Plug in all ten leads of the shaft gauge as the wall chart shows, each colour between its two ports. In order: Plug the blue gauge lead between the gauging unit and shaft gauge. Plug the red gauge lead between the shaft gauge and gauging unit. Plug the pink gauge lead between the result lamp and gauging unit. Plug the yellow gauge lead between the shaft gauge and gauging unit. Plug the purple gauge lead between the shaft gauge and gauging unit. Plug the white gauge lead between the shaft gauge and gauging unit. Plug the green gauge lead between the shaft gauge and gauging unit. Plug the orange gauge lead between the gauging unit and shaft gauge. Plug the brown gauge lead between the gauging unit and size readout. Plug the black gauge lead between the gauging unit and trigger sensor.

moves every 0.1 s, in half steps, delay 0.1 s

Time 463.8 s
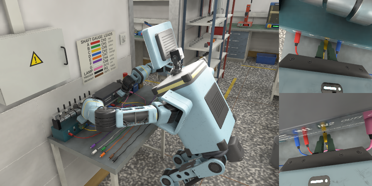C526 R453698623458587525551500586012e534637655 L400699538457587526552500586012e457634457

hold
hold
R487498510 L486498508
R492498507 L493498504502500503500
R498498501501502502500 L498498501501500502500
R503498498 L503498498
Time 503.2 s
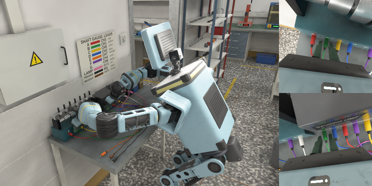C526 R438694593459587528557500582022e518634628 L397696526456586524547500588022e462637447

R561440525502532499500 L524468458500468500500
R570452540500536500500 L521480453500466500500
R575472549500538500500 L517488453500466500500
R575488549500538500500 L517492453499466498500
R575500549499538498500 L517496450499466498500
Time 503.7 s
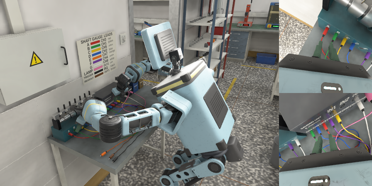C526 R456682602469586540579501561022e524626638 L403689514451586510519500598022e467637440

R575504549499538498500 L517498450500466500500
R577506548501538497500 L517498450500466500500
R576504546502538499500 L519498449500466500500
R576504546502538499500e533482536 L519500449498466501500
R576506546499538498500e536466530 L518500452498464501500
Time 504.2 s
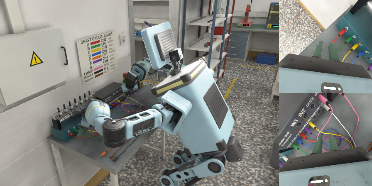C526 R476683614484586548595501530022e532623649 L408688501450586494487499599022e471639434

R576506546499538498500 L518500452499464498500
R576506546499538498500e537490536 L520502451499466498500
R575508545502536499500e539480531 L520504451500466500500
R576510544502536499500e542476529 L520504451500466500500
R576510544500538500500e545488534 L520504451500466500500
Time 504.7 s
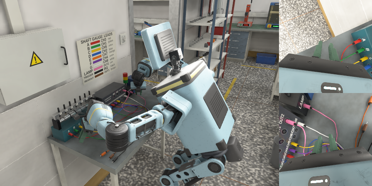C526 R497684627501586550600501496022e543617658 L413689487455586478456499590022e475641430

R576514544499538498500 L522506450499466498500
R575516545499536498500 L521506453499466498500
R574520543499536498500 L521510453500466500500
R572520539502536499500 L520510456498468501500
R565518536502532499500 L518510459500470500500
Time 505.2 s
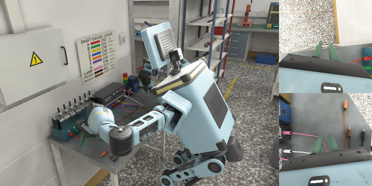C526 R518689638519587546593500462022e557620669 L419691474464587465430500571022e479643427

R548512527500524500500e541504522 L513506471500478500500
R531506517500514500500 L508504482500488500500
R513502506500506500500 L502502492500494500500
hold
hold
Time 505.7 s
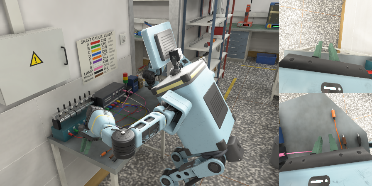C526 R527691643525587543585500448022e563621672 L422692469470587460420499560022e480644425

hold
B500499500
B497495499
L501500502 B494488499
B490480498
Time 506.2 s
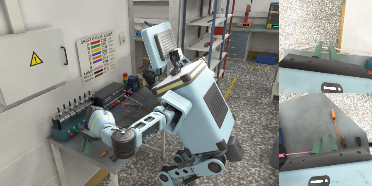C526 R529691644526587543585500448022e566621674 L423692470470587461420500560022e482644427

R504500502500500500500 B487473497
B484470497
B484469497
B485471497
B488475497
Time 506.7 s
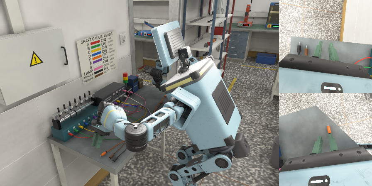C526 R547691655526587542585500447022e582621683 L439692483469587461421500561022e496644438

B491482498
B495490499
hold
hold
hold
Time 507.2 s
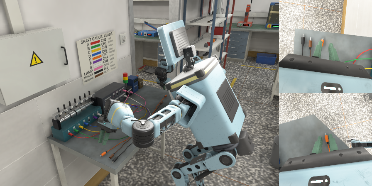C526 R550691658526587542585500447022e587621686 L442692485469587461421500561022e500644441

hold
hold
hold
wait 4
R500512500 L502512496
R498526501 L505526492
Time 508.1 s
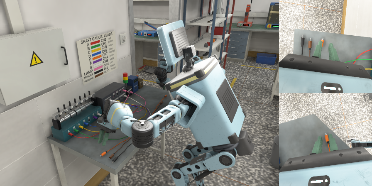C526 R550691658526587542585500447022e587621686 L442692485469587461421499561022e500644441

R498544501500498500500 L505542490500502500500
R497552499 L506552487
R499550498500498500500 L505550490
R500538500 L503538493
R500530500 L501528497
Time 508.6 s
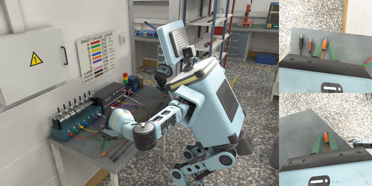C526 R550703658526587543585500448022e583628687 L443704483469587461422500562022e502646439

R500522500 L500522500
R500512500 L498514501
L500504500
hold
R500500500500500500478 L500500500499500498478
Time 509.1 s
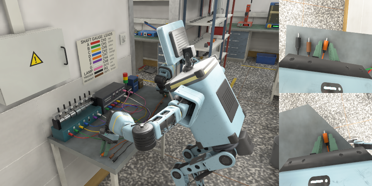C526 R550707658526587543585500448022e582630687 L443708482469587461422499562022e502647440

hold
hold
hold
hold
hold
R496486498500496500500 L502490503500504500500
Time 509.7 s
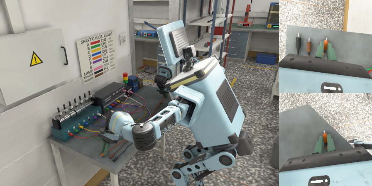C526 R550707658526587543585500448012e582630687 L443708483469587461422500562012e501646440

R491470494500488500500e499476494 L503478505500508500500
R480454491500478500500e495464489 L503464512500514500500
R470444493499472498500 L500456519501520502500
R453452500499466498500 L487460529500524500500
R440466508499464498500 L475470536500528500500
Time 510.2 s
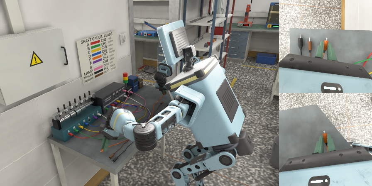C526 R545697656519587546593499464012e582623684 L444700486464587465430500571012e502646439

R432474511499464498500 L465480542500530500500
R432474511501464497500 L460488543500530500500
R431476509501462497500 L459492541500530500500
R431476506501462497500 L459492541500532500500
R431478502501462497500 L461492544501532502500
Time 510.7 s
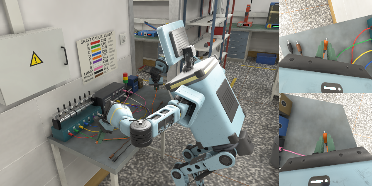C526 R526689659504586550600497498012e577620681 L434695497456587476452500588012e497643444

R431482495500464496500e476488480 L462492546501530502500
R430484489500464496500e483492487 L465492547500530500500e480484521
R430484481500462496500e469496476 L469492549500532500500
R431486474501462495500e462494469 L474490551502532499500
R429488468503464493500 L477494551502530499500
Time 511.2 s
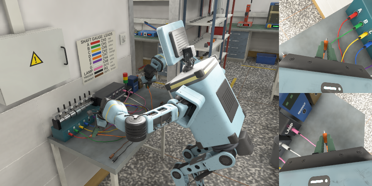C526 R508684656491587549594492532012e569618675 L425693510451587490480500598012e491640450

R430492461504464495500 L479496555500530500500
R429492456504464495500 L483494557500530500500
R429494452503464493500 L487494559500530500500
R430496446505464492500 L491494562501530502500
R429496445506462494500 L496494563501530502500
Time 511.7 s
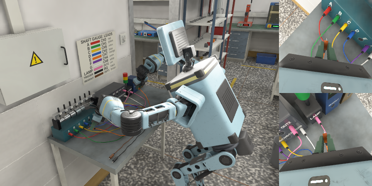C526 R488682645480586547578484561012e557619663 L420691525450587504509500600012e486638457

R429496445507462496500 L499494564500532500500
R430500446507464496500 L497496565500532500500
R433510452507468496500 L497498565502530499500
R451530473505476497500 L498506562502528499500
R474550495502486499500 L497516558500526500500
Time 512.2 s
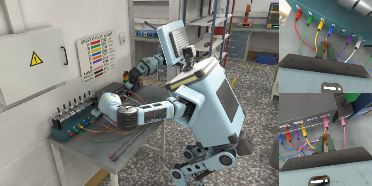C526 R470683631470584545554476581012e547624650 L419691543454587518537500593012e480637465

R488556512500494500500 L496528544500522500500e486502527
R496554516 L495536531500516500500e487506522
R499546514 L496532516500510500500e492506514
R499536510 L497524511500506500500
R497520507 L495512508
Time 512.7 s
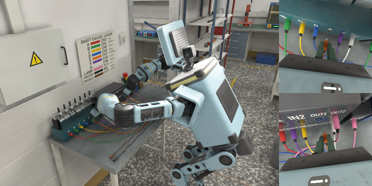C526 R467697634468584544550476583012e545631651 L418698552457587525551500586012e478638471

R496508505 L494504506
R496500505 L495500503
hold
R498500501 L498500501
hold
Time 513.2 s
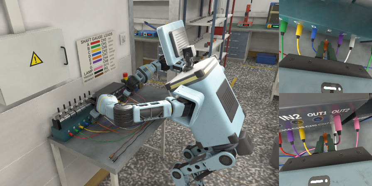C526 R466698635468584544550476583012e545632651 L417699553457587526551500586012e477639472

hold
hold
R495500503 L493500504
R489502509 L487500510
R487502510 L486500511
R486502508 L486500508
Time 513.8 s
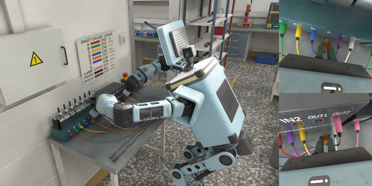C526 R464698636468584544550476583012e545633650 L415699555458587525551500586012e476639474

R488500507 L488500507501500502500
R488500507501498502500 L486500508
R485500509 L485500509501500502500
R480500514502500503500 L481498511
R477500516 L476500514502500503500
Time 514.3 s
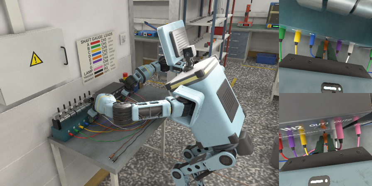C526 R462698637468584543550476583012e544634649 L413699556457587526551500586012e475639477

R474500518503498505500 L474498516503500505500
L478498513
R480500514
hold
hold
R487500510 L486500508
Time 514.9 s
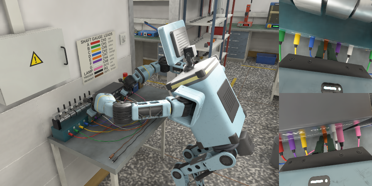C526 R461698638468584544550476583012e543635648 L412699557458587525551500586012e474639479

R494502506502500503500 L493500504502500503500
R499502503501500502500 L498500501501500502500
R504502500500500500500 L503500498
R506502499 L503500498500500500500
L503500498
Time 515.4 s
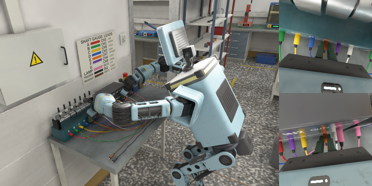C526 R461698638467584544550476583012e544634649 L412699557457586526552500586012e475639477

hold
hold
R502498499500500500500 L502498499500500500500
hold
hold
hold
R502500499 L502498499
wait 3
R502500499500500500510 L502500499500500500510
hold
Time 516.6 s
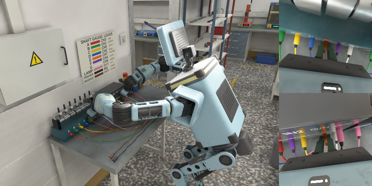C526 R461698638467583544550476583012e544634649 L412699557457586526552500586012e475639477

hold
hold
R500496500 L502498499
R508488493499500498500 L508488493500496500500
R517474482498502497500 L515476486500490500500
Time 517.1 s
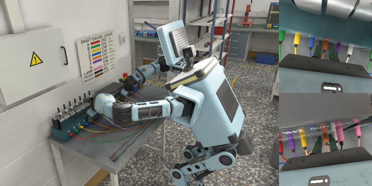C526 R461698638467583544550476583022e544633649 L412699557457586526551500586022e475639476

R525454471499506498500 L525464476500482500500
R529440466500510500500 L531458463500474500500
R535436469500520500500 L532466453500468500500
R542446477498532501500 L531480444499466498500
R548468487497536502500 L529488440499466498500
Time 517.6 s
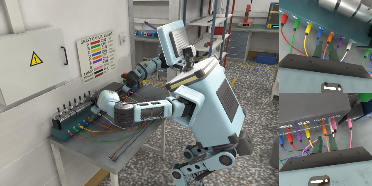C526 R470683630474584548562477575022e546624648 L420690545452587514528500596022e479636468

R556490496497536502500 L529494440500466500500
R560500503496536505500 L529496440500466500500
R563504504496538505500 L529498440500464500500
R564506506496538505500 L529500440500464500500e521500469
R565506503496536505500 L531502439499466498500e520500471
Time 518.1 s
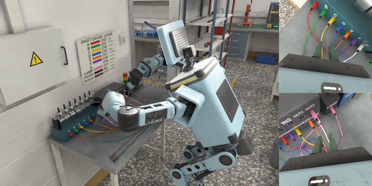C526 R485682630486585551583482553022e549621652 L427689531450586500499499600022e485637458

R563506504498536504500 L531502439499466498500
R562504502498536504500 L531502439499466498500
R562506502499536505500e516490518 L531502439500466500500
R562506502499538505500 L532500441498466501500
R564506501499538505500 L534502440498464501500
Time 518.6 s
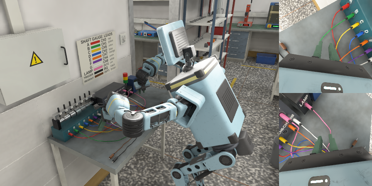C526 R502684630499586551597488523022e553619658 L436689514453587484467499594022e491640450

R564508501499536505500e516480511 L532502441499464498500
R561508500499536505500e519470507 L532504441499466498500
R560508499500536504500e516482511 L534504440500466500500
R561512500500536504500e514496515 L534506440500466500500
R560514499501538506500 L532506441500466500500
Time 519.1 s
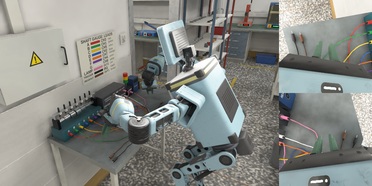C526 R521687631512586549599494486022e558615662 L446690496461587468436499577022e498643442

R559516497501538506500 L532508441499464498500
R558518495500536504500 L534508440499464498500
R556518496502534503500 L532508445500468500500
R552514497502532503500 L529508452500472500500
R537510496501524502500 L520506464498478501500
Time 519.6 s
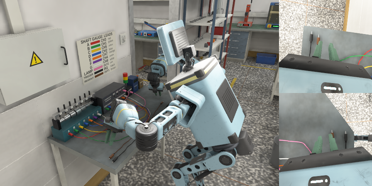C526 R535691630523586545590499457022e561616666 L453692482472587459417500556022e507646436

R522508498501514502500 L513504478500488500500
R509508499 L505504490499494498500
R503508501500502500500 L501506497
R500506500 L498506501
R500504500 L498504501
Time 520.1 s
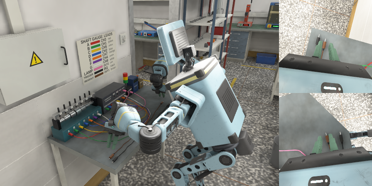C526 R539693630526587543586500448022e561617667 L456694478476587456412500548022e508647435

hold
hold
R500502500 L500502500
R499510498500498500500 L501510502
R497522495500494500500 L501522502
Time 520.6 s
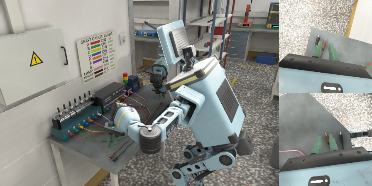C526 R539694629525587543586500449022e561618667 L456695478476587456412500548022e508647435

R496536493500492500500e485514490 L500536500500498500500
R496544493500492500500e482520490 L500546500
R497542495e484524493 L501542502
R498534497e488522496 L501534502
R500526500e492512495 L500526500
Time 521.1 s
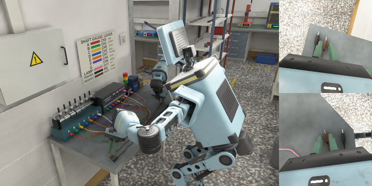C526 R538704628524586544588500453022e557624665 L456705478477587456412500547022e507648436

R500520500e496512500 L502520499
R500512500e497506499 L502510499
Re499500498
hold
R500498500500500500478 L500500500500498500478
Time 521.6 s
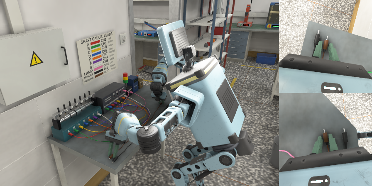C526 R539707628524587544588500453022e556625664 L456708478477587456412500547022e507648436

hold
L500500500500500500500
hold
hold
hold
R499492498500496500500 L500488504500504500500
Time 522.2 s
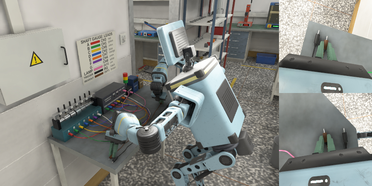C526 R539707628524587544588500453012e556625664 L456708478477587456412500547012e507648436

R497482495500492500500 L502472511500510500500
R493468492500488500500 L499452522500520500500
R489458493500484500500 L492442537500526500500
R479460504500478500500 L479446562500530500500
R469468514500474500500 L467454581500532500500
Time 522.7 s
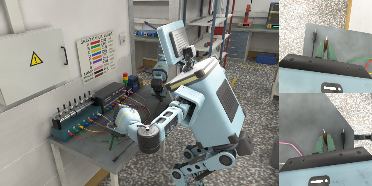C526 R536699627517586547594500465012e557620664 L454696487469587461422500563012e504646438

R462480526500472500500e508492502 L459460590500532500500e441466550
R459488532500472500500e513490511 L457462591500532500500
R458492535500472500500 L460462592500532500500
R458492535500472500500 L465466596500532500500
R458492535500472500500 L471468599503532501500
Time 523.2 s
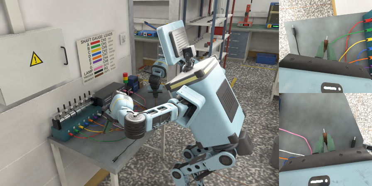C526 R525695635505586550600499491012e561618666 L444685512459587472444501583012e489637453

R458492535501472502500 L478470600502530499500
R460492534501472502500 L488474603500530500500
R462492534500472500500 L496478605501530502500
R463492536500472500500 L505484605501530502500e470476567
R465492535498472501500 L512488605500528500500e474472572
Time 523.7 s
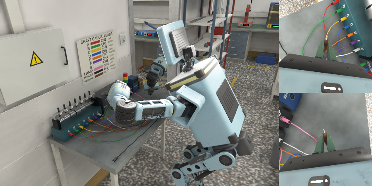C526 R514693645492586550599499517012e565617671 L441679540452587485470500595012e478630471

R468494536498472501500 L519490605500526500500
R472494538500472500500 L525494604502526499500
R473494537500472500500 L529496602502526499500
R473494537501472502500 L531498601500526500500
R477496540501472502500 L532498602501524502500e491486578
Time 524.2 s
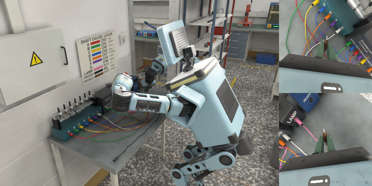C526 R506691654479587545591500542012e572618677 L448677568450587497494500600012e473626492

R480496540500472500500 L532498602501524502500
R484494540500472500500 L532496602500524500500
R484494540500472500500 L531498601500526500500
R487496541500472500500 L531498601502526499500
R488498542500472500500 L532496602502524499500
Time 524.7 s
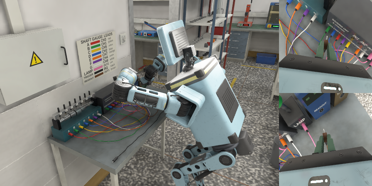C526 R501689666467587537574500567012e581620683 L458677598451587510519500598012e473624514

R488500542500472500500 L532496602500524500500
R487502541500472500500e528506516 L532498602501526502500e520498579
R487512536500474500500 L528502597501526502500e521502574
R487518533500478500500 L526508589500524500500e520510565
R490530527500482500500 L519524570502524499500e514518550
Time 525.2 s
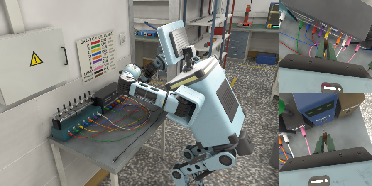C526 R498692675460587529558500581012e588623688 L465677622454587519539501592012e478626535

R489534521501486502500 L509536550503522501500
R493530511500492500500 L503540528500516500500
R495520508500496500500 L500532516500512500500
R494510506 L496518509
R493504504500498500500 L496506505
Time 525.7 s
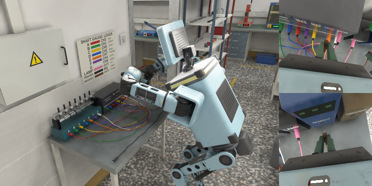C526 R496698679457587526552500585012e588627689 L466685631457587526552500586012e479631540

R495498503 L497500502
R497498502 L497500502
hold
hold
hold
R494502501 L495500503
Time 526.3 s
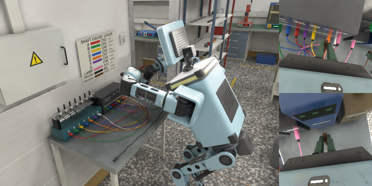C526 R495698680457587526551500586012e588627689 L466685631457587526552500586012e479631540

R487502506 L488500507
R484502508 L486502508
R486500508 L486500508
R486500508 L485500507
R485500509501500502500 L484498508501500502500
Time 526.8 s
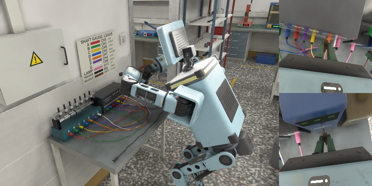C526 R491698682457587526551500586012e585628688 L462686633457587526551500586012e479632542

R481500511 L480498510502500503500
R476498514502500503500 L475498513
R474498516 L472498512502500503500
R473498517503500505500 L471498513503500505500
R474500516
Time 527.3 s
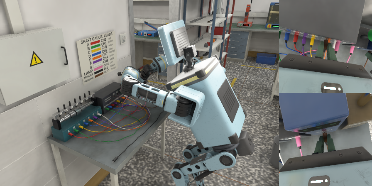C526 R489698683458587526552499586012e582629686 L460686635458587526552500585012e480633544

L477498509
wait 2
R485500509 L483498506
R491500505500500504500 L490498503502498503500
R497500502 L497498499501498502500
R502500499501500502500 L502500496
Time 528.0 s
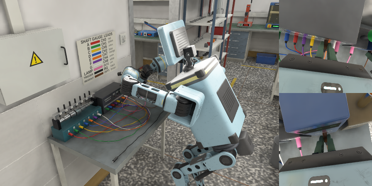C526 R489698683458587526552500586012e583629687 L460686635457587526552500586012e480632543

R503500498500500500500 L502500496500500500500
hold
hold
L502498499500500500500 B500500500
hold
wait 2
